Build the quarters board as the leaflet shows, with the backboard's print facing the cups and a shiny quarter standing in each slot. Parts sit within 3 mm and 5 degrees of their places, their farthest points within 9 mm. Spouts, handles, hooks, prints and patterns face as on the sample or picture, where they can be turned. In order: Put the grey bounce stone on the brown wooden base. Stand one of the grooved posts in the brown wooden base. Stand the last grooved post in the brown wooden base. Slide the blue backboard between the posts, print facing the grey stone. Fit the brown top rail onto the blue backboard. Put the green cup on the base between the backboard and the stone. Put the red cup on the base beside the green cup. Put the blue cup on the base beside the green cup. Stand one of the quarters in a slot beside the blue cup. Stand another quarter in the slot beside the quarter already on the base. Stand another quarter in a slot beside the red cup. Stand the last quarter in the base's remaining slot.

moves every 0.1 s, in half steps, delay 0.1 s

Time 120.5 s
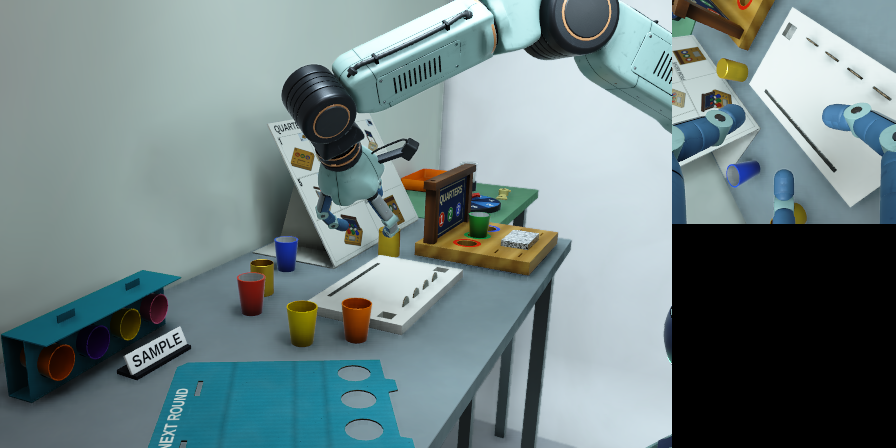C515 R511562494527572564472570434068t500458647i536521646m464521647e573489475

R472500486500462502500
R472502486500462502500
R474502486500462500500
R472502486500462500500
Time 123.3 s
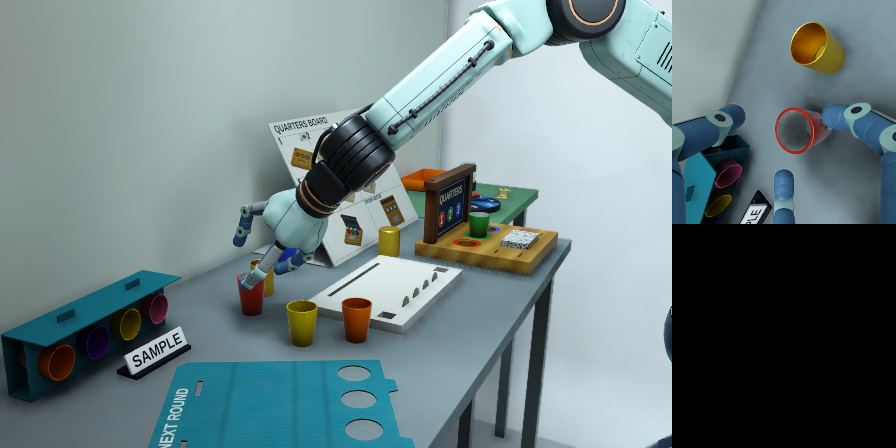C515 R469579483443572540559569459068t500458647i536521646m464521647e575486478

R482522513
R491510507
R498504502
hold
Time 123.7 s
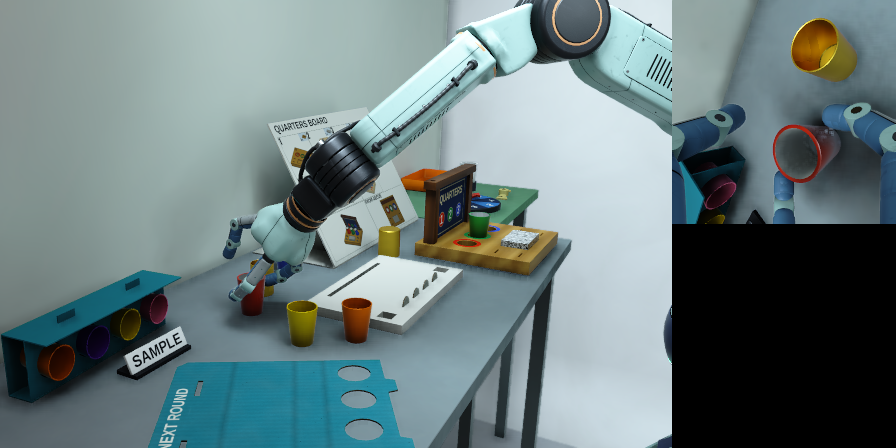C515 R465584486443572540559569459068t500458647i536521646m464521647e572491479

Rt500506500i495497500m505497500
Rt500512500i490494500m511494500
Rt500512500i490494500
Rt500503499i497498499m504498499
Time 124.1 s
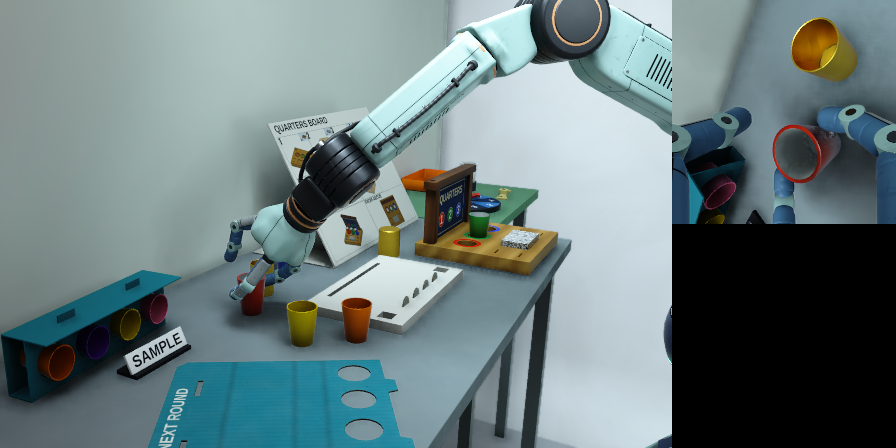C515 R465584486443572540559569459054t500466647i531518646m470518647e572491479

Rt500506498i492496498m508495497
Rt500502500i498499500m502499500
Rt500506499i494497499m506496499
Rt500505499i492496498m508496498
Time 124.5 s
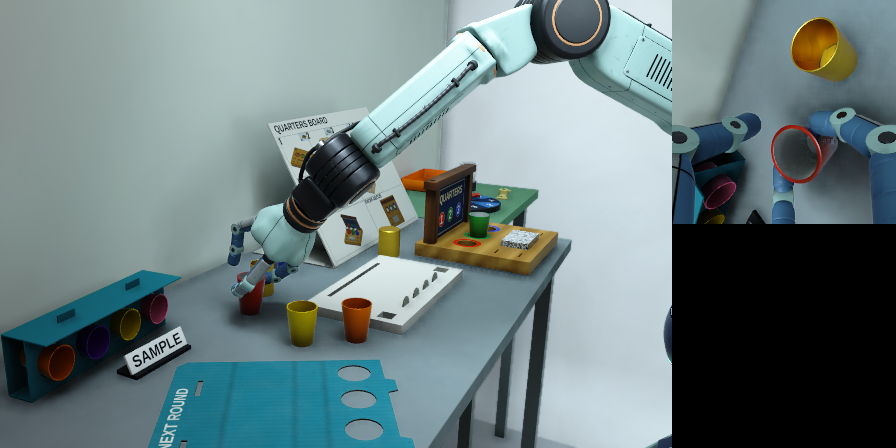C515 R465584486443572540559569459044t500471646i527515646m474514646e572491479

Rm509496497
Rt500504499i492496497m509496497
Rt500496502i498501501m501502501
Ri498502501m500503501
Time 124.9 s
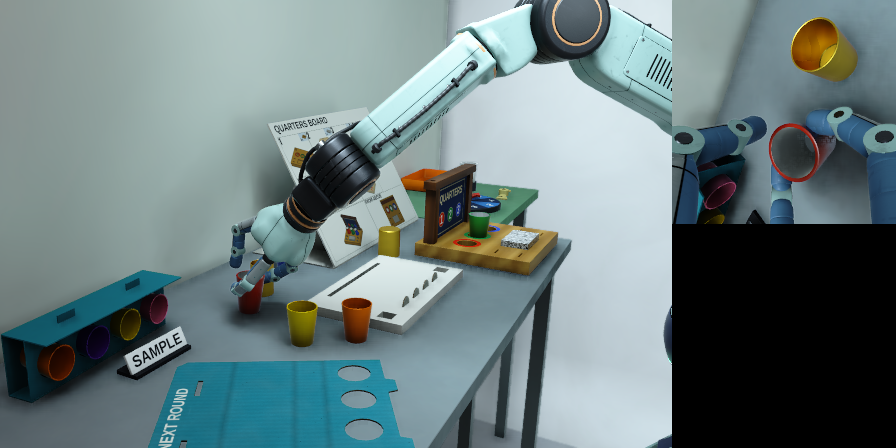C515 R465584486443572540559569459038t500476645i526513646m475512646e572491479

Ri498503501m501504501
Ri497502500
R500498500i497501500
R510466503500502500500i496501499
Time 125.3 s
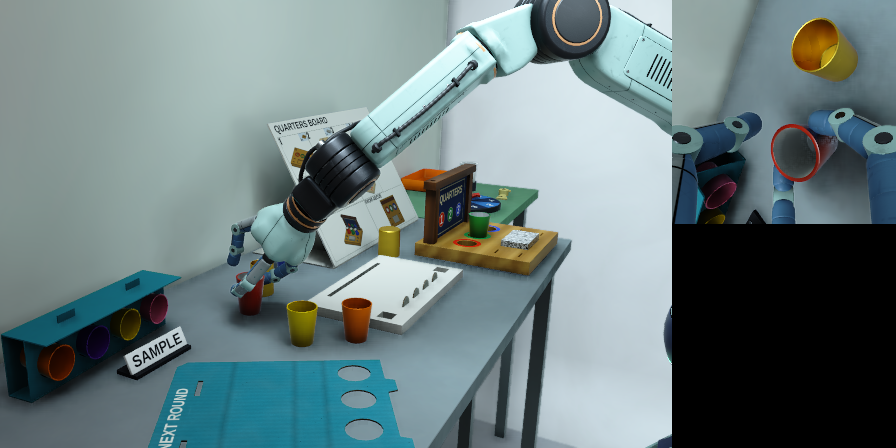C515 R465584486443572540559569459044t500472647i527515647m473515647e572491479

R523424510500506500500i496500499m503501499
R545410521500512500500
R566422530500518500500m504499499
R581444539500520500500i496498499m504499499
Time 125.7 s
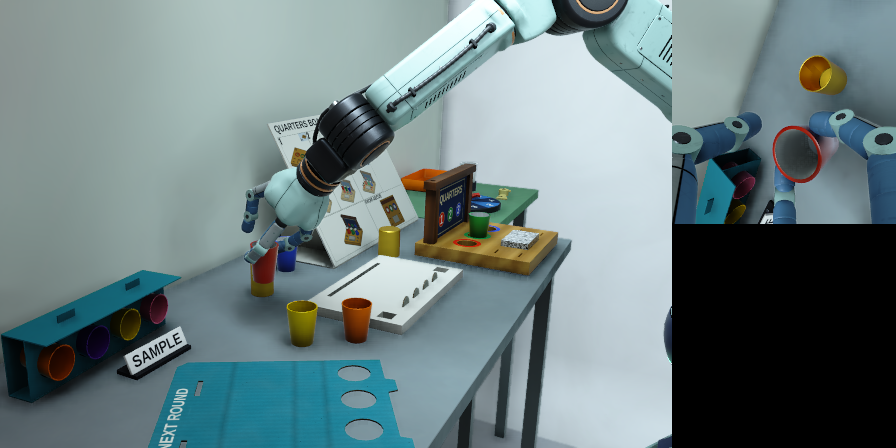C515 R473569489446572543556570455045t500472647i526516647m473517647e578482480

R590462544500520498500
R596476547500520498500m505498498
R598486549500522498500i496498498
R598490549500522498500i495498498m506497498
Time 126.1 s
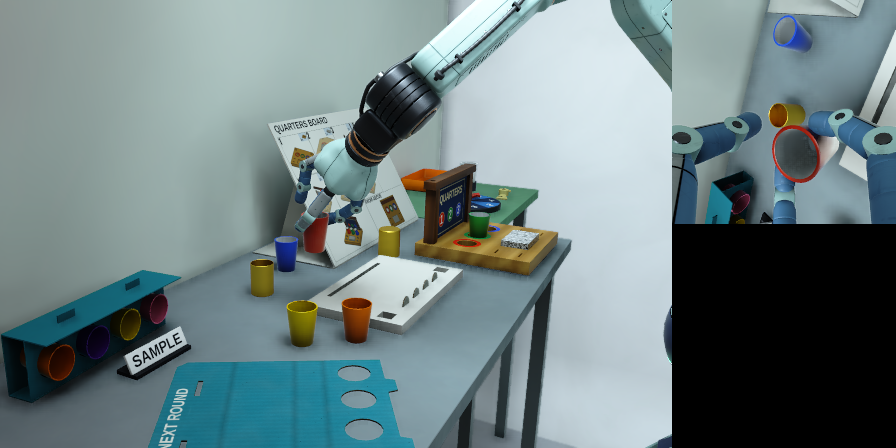C515 R492561498452572551549570447044t500471647i526515647m473516647e590467484

R598492549500520498500
R597492551500520500500
R595492553500520500500
R594492559502522498500
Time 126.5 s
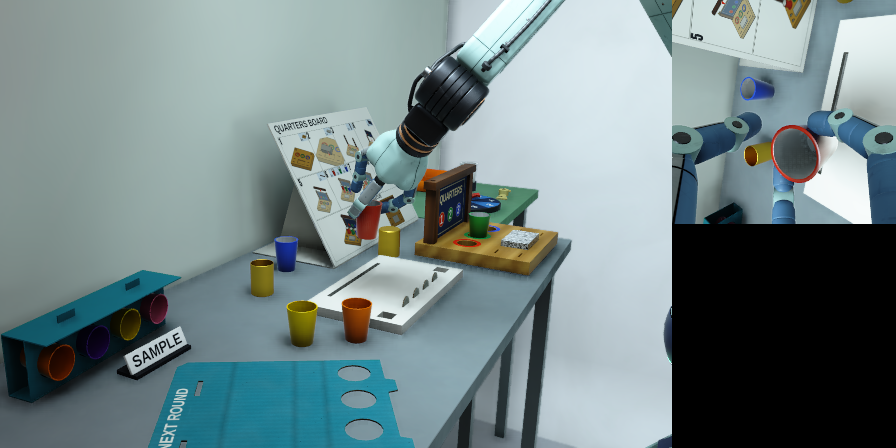C515 R514559509460572557540570441043t500471647i526515647m474515647e601458488

R590490562500522498500i494499499m506498499
R587490566500520498500
R585490570500520498500m507498498
R580490575500522498500
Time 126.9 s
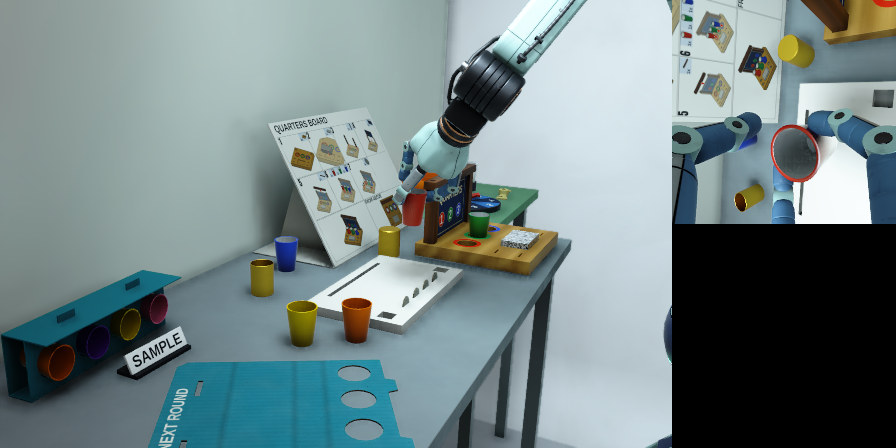C515 R533557523469572562532570436043t500471647i526515647m474514647e612451493

R575490578500522498500
R572492584500520500500i493498498m507499498
R570498585500520500500
R563518580500520498500
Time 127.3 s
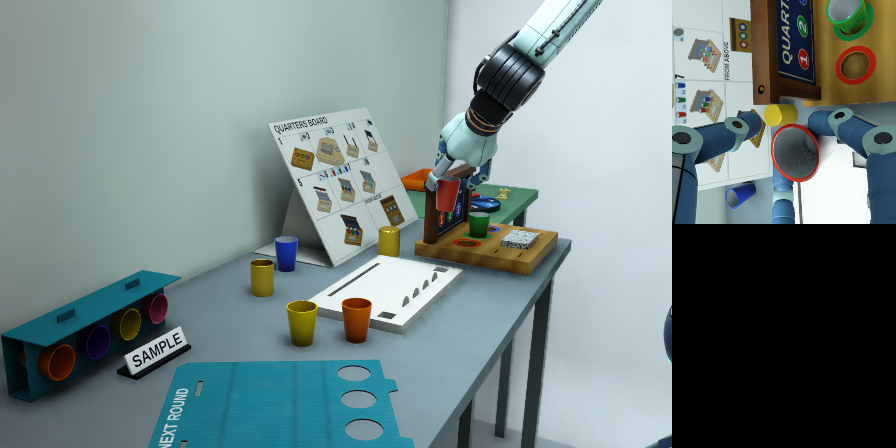C515 R550555540478572566522569431043t500471647i526515647m474514647e623447497

R557540575502520498500m507499498
R542568557502516500500i492499498
R527588534500510500500
R514568514
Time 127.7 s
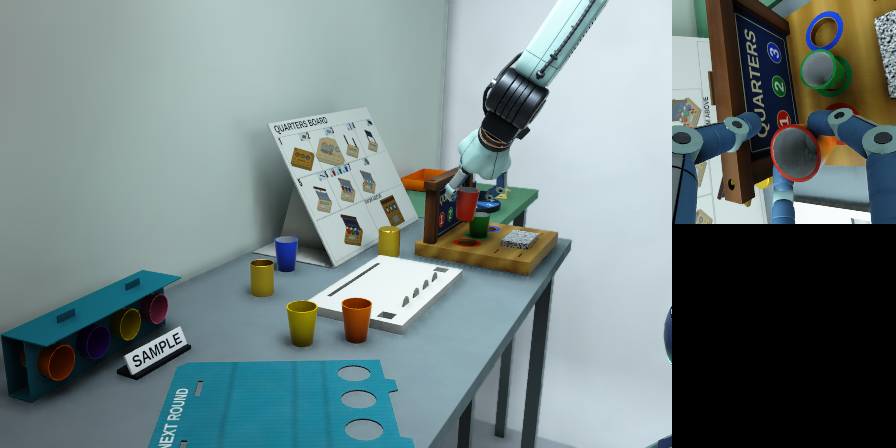C515 R562569555488572568512569429043t500471647i526514647m474514647e616450502

R506528503i492499497
Rm508500498
Ri491498497
hold
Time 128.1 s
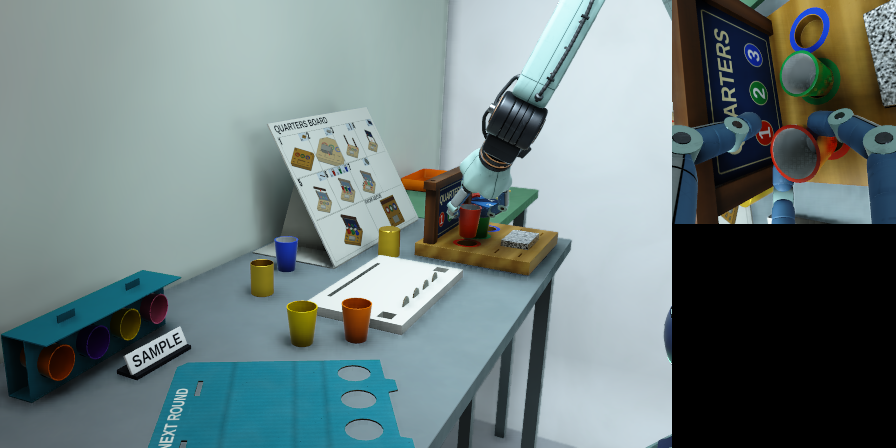C515 R563573555488572568512569429043t500471647i526514646m474514647e613452503

hold
hold
R498498502
Ri491499498
hold
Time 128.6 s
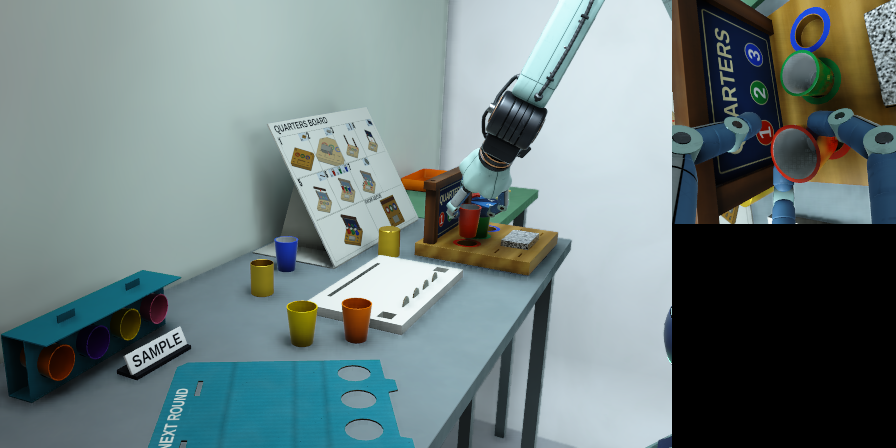C515 R563572555488572568512569429043t500471647i526514646m474515647e613452503

Rm509499498
Ri490498498
R502504500
R502518502
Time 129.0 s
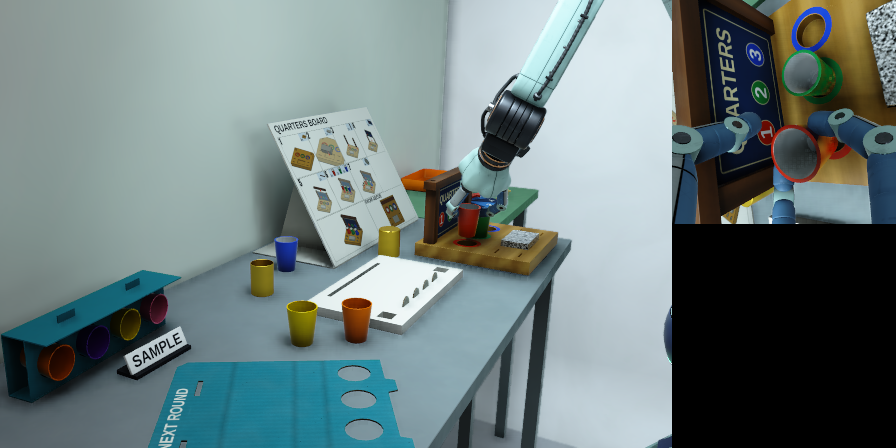C515 R562572556488572568512569429043t500471647i526515647m474515647e613452503

R503526505
R501526504
R500522502
R500518502i490499497
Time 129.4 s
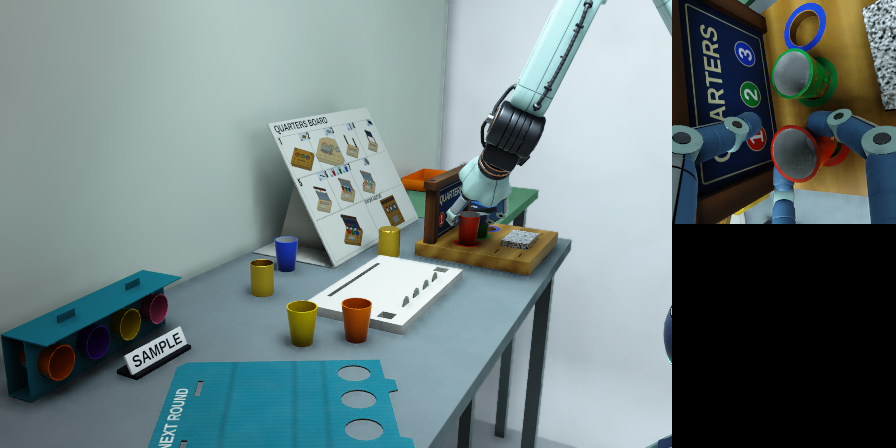C515 R563577556488572568512569429043t500471647i525514647m474515647e609454505

R500514502m510498497
hold
hold
R500500500m511498497
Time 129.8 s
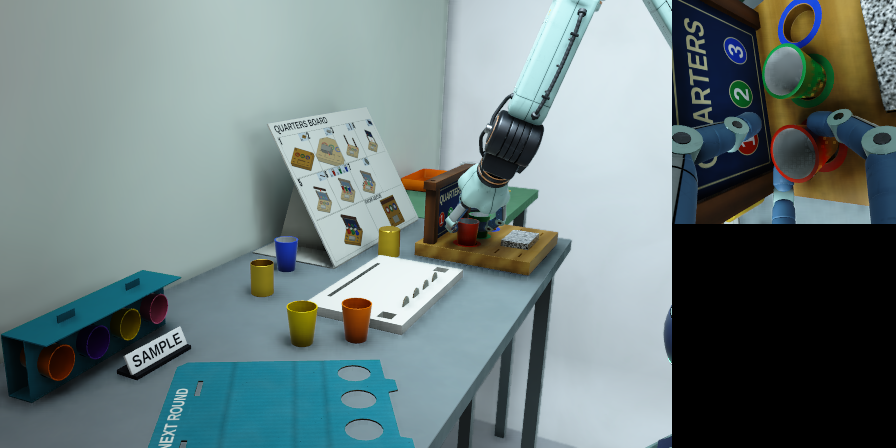C515 R563580557488572568512569429043t500471647i525514647m474515647e607456505

hold
Rt500493500i496502498m505502498
Ri497503498m504502498
Ri498503498m503503498
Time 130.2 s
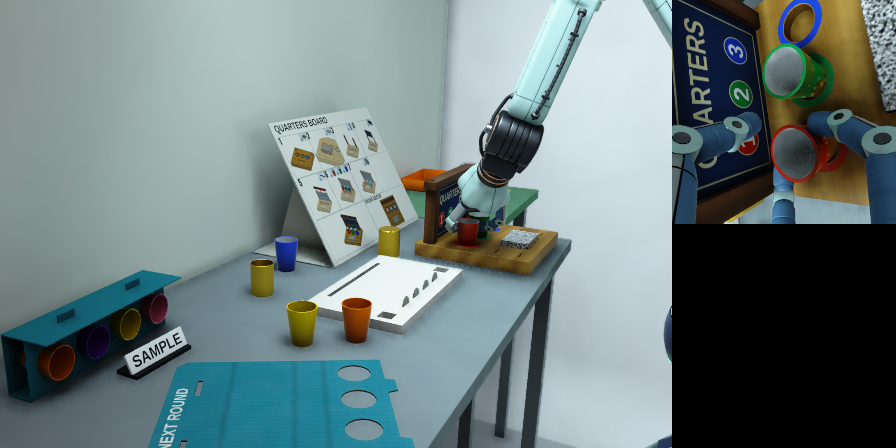C515 R563580557488572568512569429044t500470647i526515647m474515647e607456505

Ri498503498m502503498
Ri499503499m501502499
Ri500502499m501502499
Rm500502500
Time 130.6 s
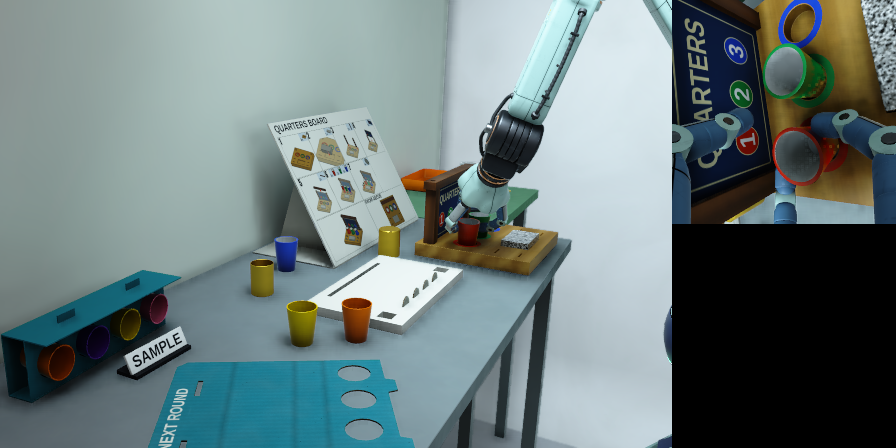C515 R563580557488572568512569429050t500465647i527517645m473517645e607456505

Ri501501500m499502500
Ri501501501
Ri502501501m498500501
Ri502499501m497499501
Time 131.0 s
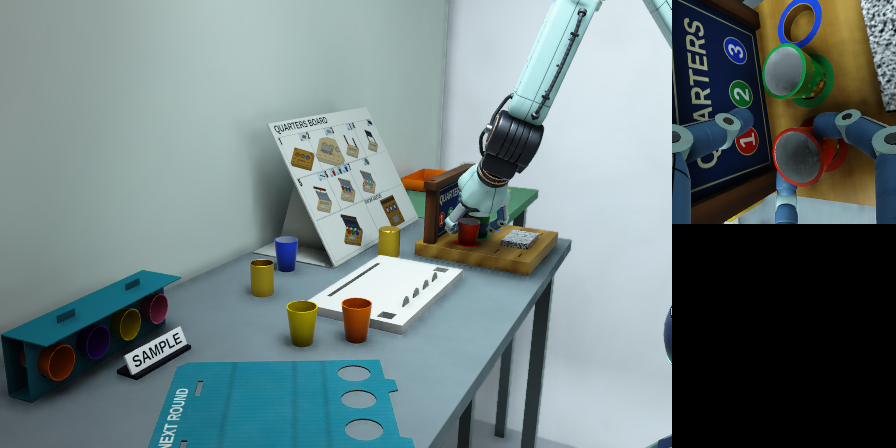C515 R563580557488572568512569429052t500465647i528519645m473519645e607456505

Ri502499501
R500498500i502499501
R501488496
R501478492
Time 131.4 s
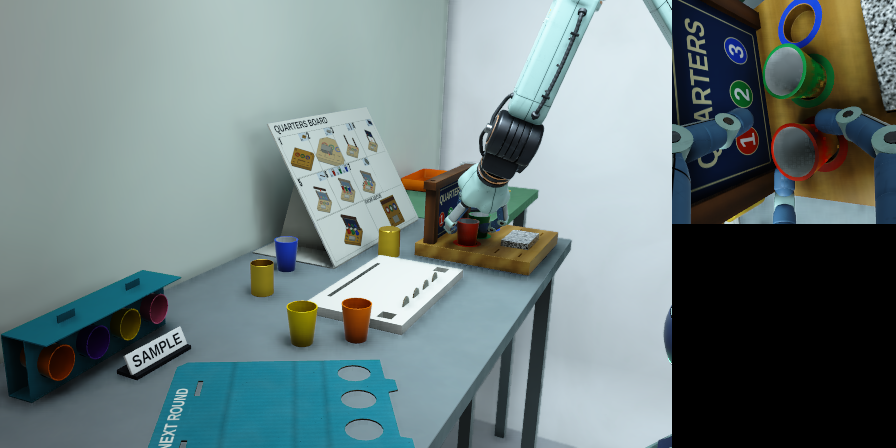C515 R563580557488572568512569429055t500465647i531518646m470518646e607456505

R502474490
R503470490
R505450483
R500430472t500494500i505503500m494503501
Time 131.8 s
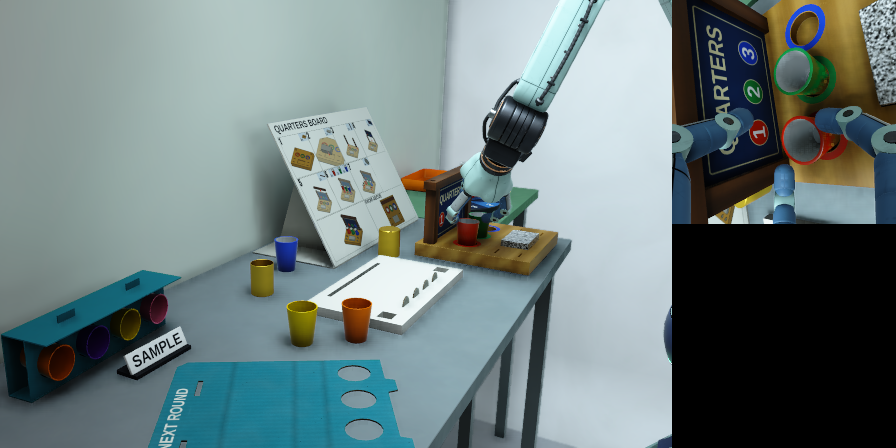C515 R563573554488572568512569429055t500465647i531518647m470518646e612453503

R481422463500496500500t500493500
R458430457500490498500i505503500
R435462450500488498500m497501500
R418494441500486500500
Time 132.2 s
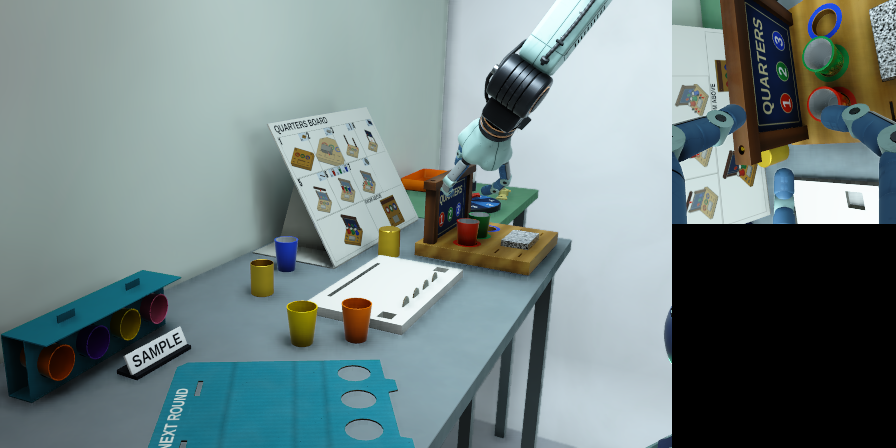C515 R557557546485572568516569430067t500458647i535521647m465521647e624447499

R406510441500484500500
R402514451500482500500
R397514460500482502500
R394512468500484502500
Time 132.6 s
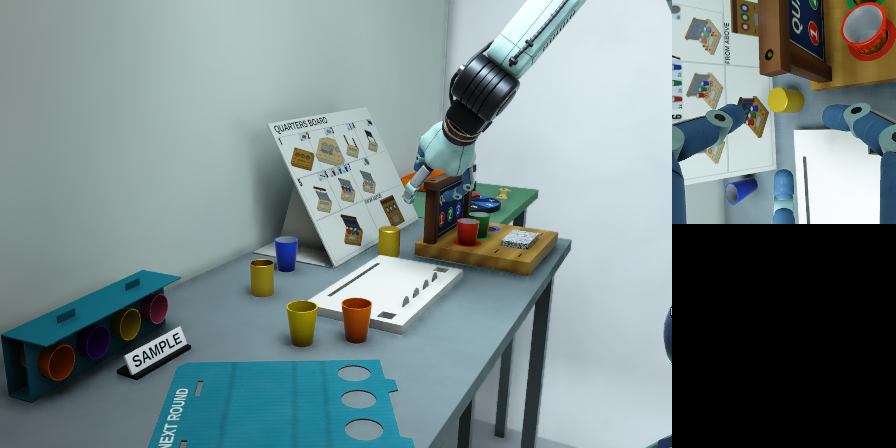C515 R537559534478572566525569432068t500458647i536521647m464521647e613451496

R392510476500484502500
R392510481500482500500
R391510485500482500500
R390512489500482502500
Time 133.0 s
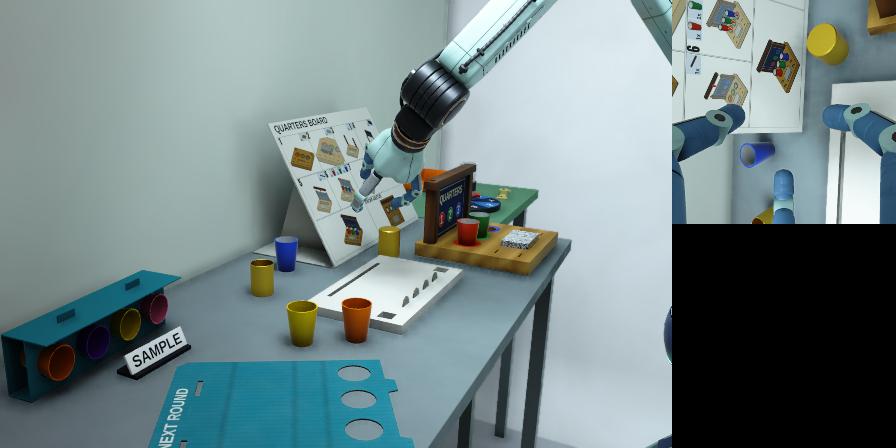C515 R513562529470572562533569436068t500458647i536521647m464521647e600459495

R392518494500482502500
R395528498500484502500
R406544506500486502500
R419556512502488502500
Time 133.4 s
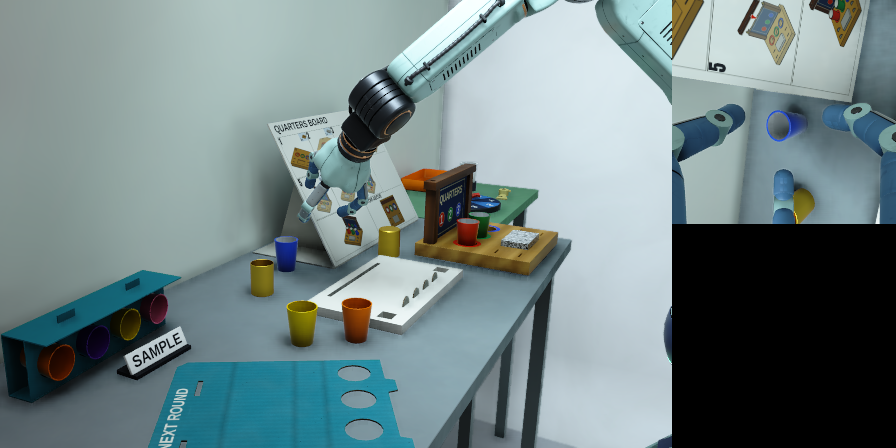C515 R490567527463572558540569440068t500458647i536521647m464521647e587470494

R452540509
R483516506
hold
R502500502
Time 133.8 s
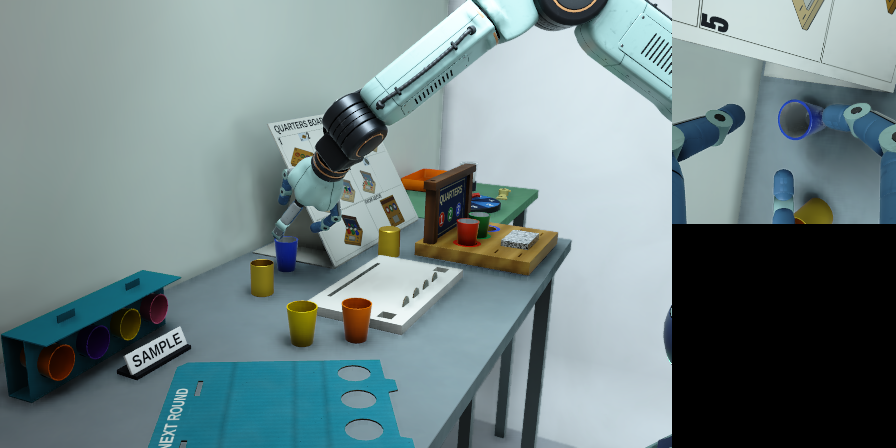C515 R481573529460572557542570442068t500458647i536521647m464521647e579480495

hold
hold
R493516509
R485534520
R480540525
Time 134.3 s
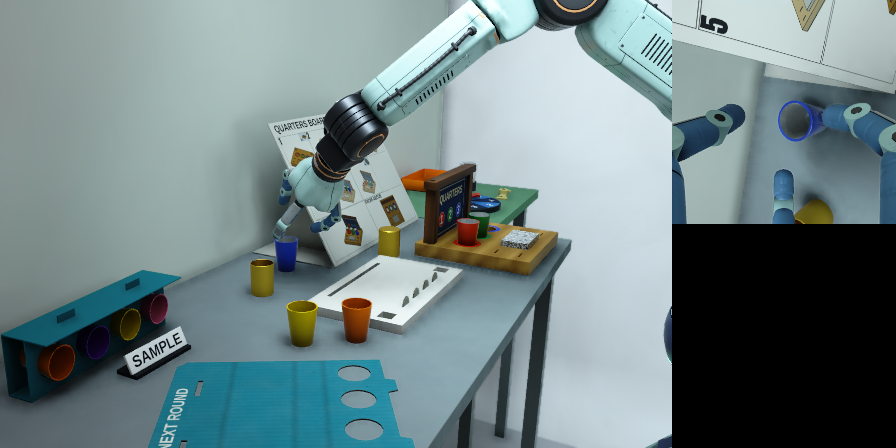C515 R481574530460572557542570442068t500458647i536521647m464521647e578481495

R480536525
R485530522
R489524519
R493512509
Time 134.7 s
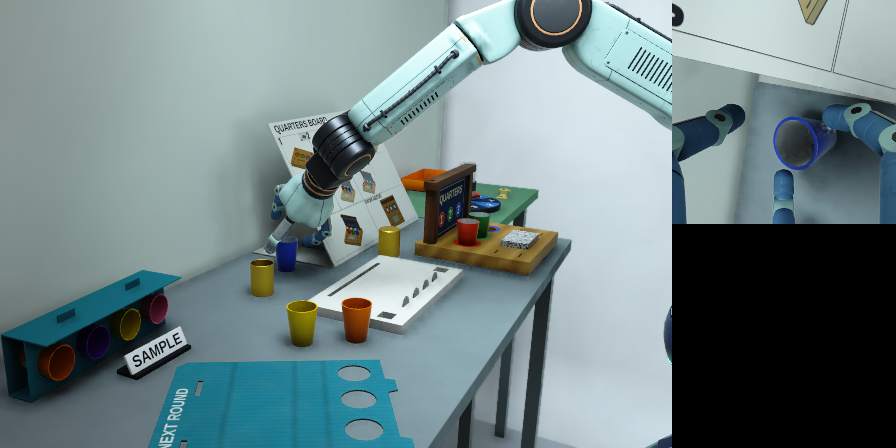C515 R477582535460572557542570442068t500458647i536521647m464521647e573488498

hold
R500500500
Rt500506500i495497500m506497500
Rt500512500i490494500m511494500
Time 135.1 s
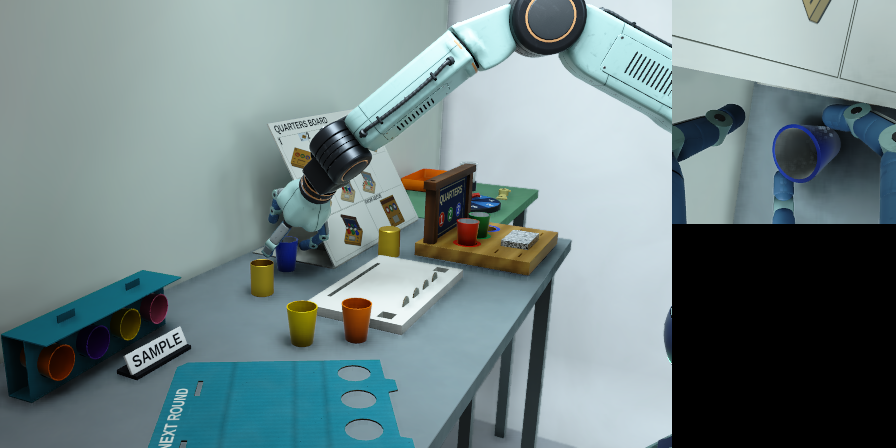C515 R476584536460572557542570442068t500458647i536521647m464521647e573490498

Rt500512500i490494500
Rt500503499i496497499m504498499
Rt500507498i491495497m509495497
Rt500507498i491495497m509495497
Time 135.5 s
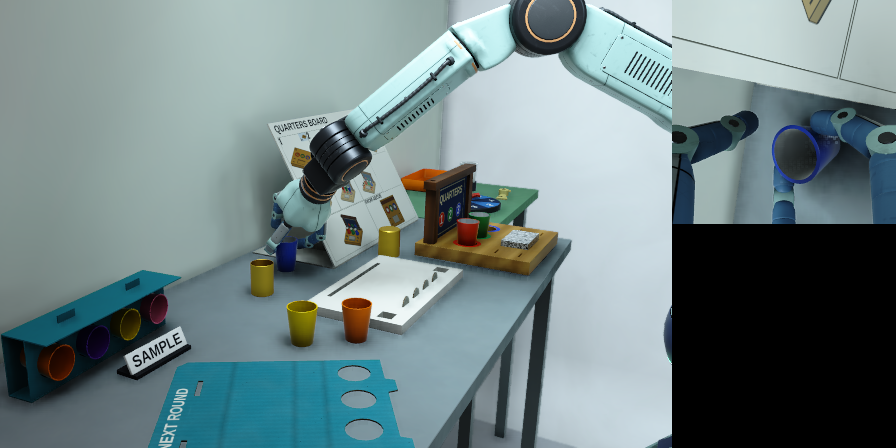C515 R476584536460572557542570442048t500468646i528516646m473516647e573490498

hold
hold
hold
Rt500496502i499502501m501503501
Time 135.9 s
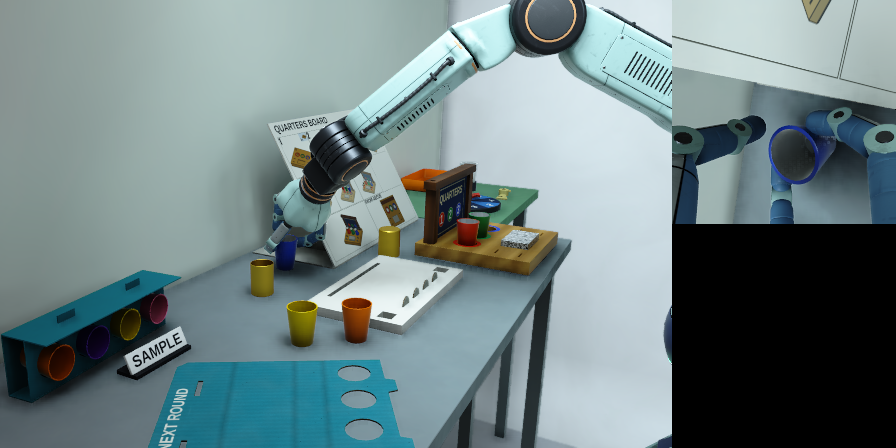C515 R476584536460572557542570442039t500476645i526513645m474512646e573490498

hold
Rm501503501
Ri497501500m502502500
R500498500t500499500i497501500
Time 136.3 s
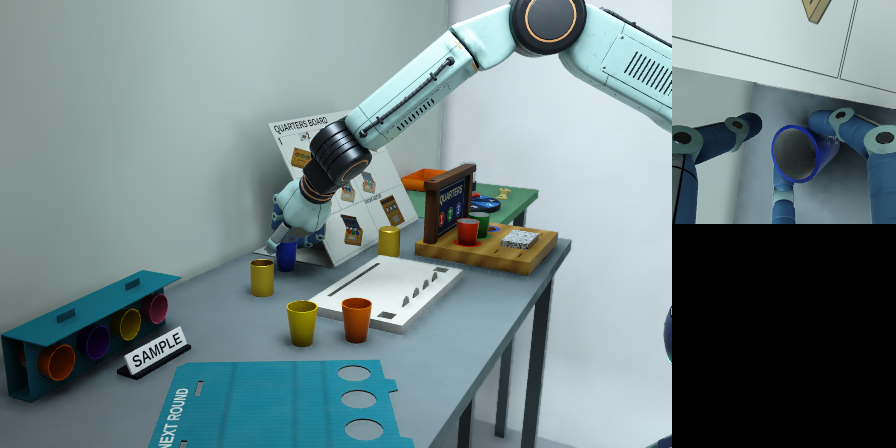C515 R476584536460572557542570442044t500472647i527515647m473515647e573490498

R506470499500506500500m503500499
R514438498500514500500i496500500
R519434497498524500500i496499500
R520452499498532500500i496498499m503499499
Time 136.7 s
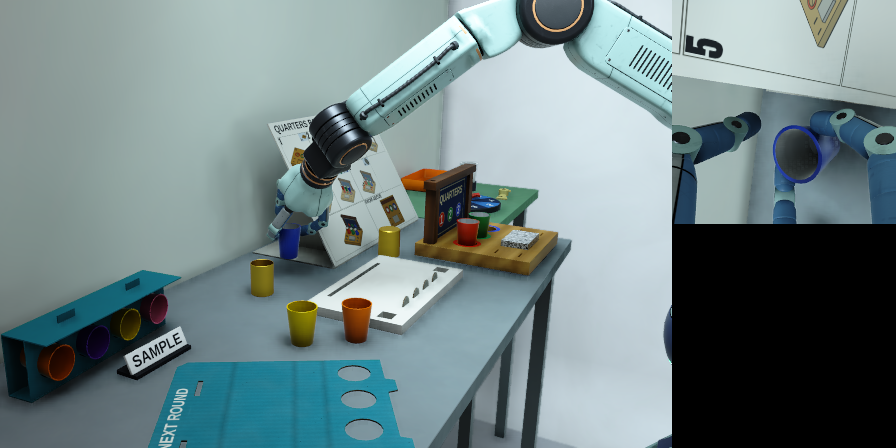C515 R478576536464572560537570439045t500471647i527516648m474516647e575486497

R522464499500538500500i496498499m504498499
R525468498502538500500i495498499
R529470496500538500500i495498499
R533474499500538500500i495498498m505498499
